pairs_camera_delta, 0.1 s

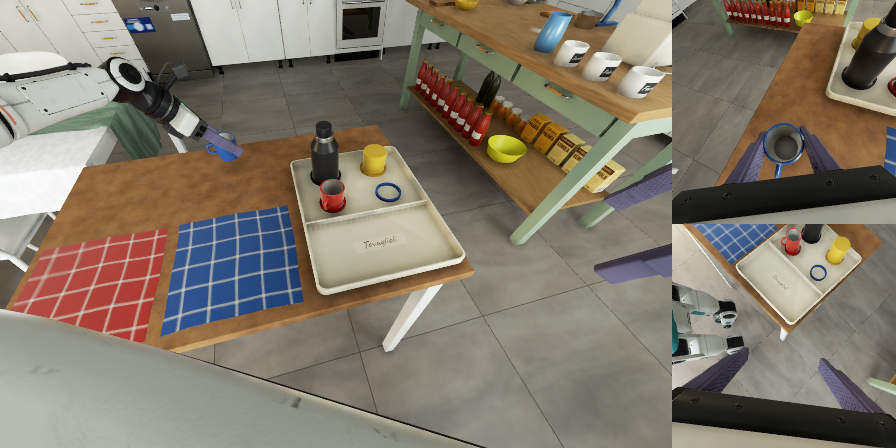R 352 10 316, -24 45 86, 61 -62 49, 128. L -288 -216 695, 42 18 89, 69 57 -45, 59. Base. Head 14 52. Camera 480, 0 -62 -78

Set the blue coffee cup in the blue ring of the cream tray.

R: position x=+0 y=+0 z=+0 grip=-1 | L: position x=+0 y=-6 z=-7 rotation rx=-0.2 ry=+0.2 rz=+0.0 grip=-21
